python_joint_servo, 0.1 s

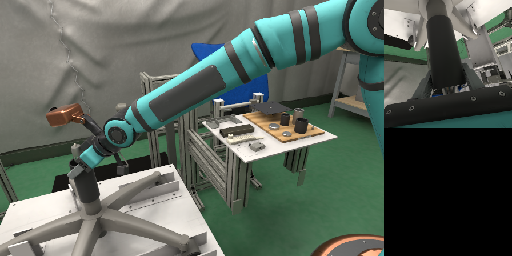R joints -58 23 98 -1 9 1, 561 795 84, 41 65 -65, -85 53 0, 59. Base. Camera -86 669 471, 85 -30 -43, -35 -94 -3
arm.servo_j([-1.010, 0.394, 1.708, -0.024, 0.165, 0.022])
arm.gripper.move(0.059)
base.move(0.000, 0.000, 0.000)

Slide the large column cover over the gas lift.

arm.servo_j([-1.009, 0.424, 1.740, -0.032, 0.105, 0.031])
arm.gripper.move(0.049)
